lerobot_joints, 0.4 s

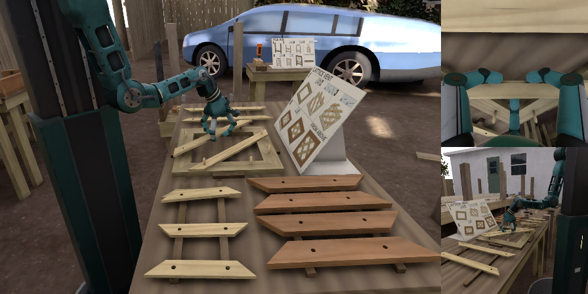R joints -90 7 92 -18 -65 -149, 106 398 890, -3 -2 -100, -47 -88 3, 48, tips 0 -31 138, 27 16 140, -29 17 140. Torso joints 817. Base. Camera 785 -269 1321, -63 64 -45, 72 70 -1
{"j1.pos": -90.1, "j2.pos": 6.8, "j3.pos": 92.0, "j4.pos": -17.9, "j5.pos": -64.6, "j6.pos": -148.9, "grip.pos": 32, "thumb_x.pos": 0.0, "thumb_y.pos": -31.2, "thumb_z.pos": 138.0, "index_x.pos": 27.2, "index_y.pos": 15.7, "index_z.pos": 140.2, "middle_x.pos": -29.1, "middle_y.pos": 16.8, "middle_z.pos": 140.3, "t1.pos": 817.5, "forward.pos": 0.0, "left.pos": 0.0, "turn_left.pos": 0.0}

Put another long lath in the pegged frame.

{"j1.pos": -90.1, "j2.pos": 6.8, "j3.pos": 89.2, "j4.pos": -18.4, "j5.pos": -61.9, "j6.pos": -147.9, "grip.pos": 20, "thumb_x.pos": 0.0, "thumb_y.pos": -27.0, "thumb_z.pos": 136.0, "index_x.pos": 20.9, "index_y.pos": 12.6, "index_z.pos": 137.1, "middle_x.pos": -21.0, "middle_y.pos": 11.7, "middle_z.pos": 136.3, "t1.pos": 817.5, "forward.pos": 0.0, "left.pos": 0.0, "turn_left.pos": 0.0}
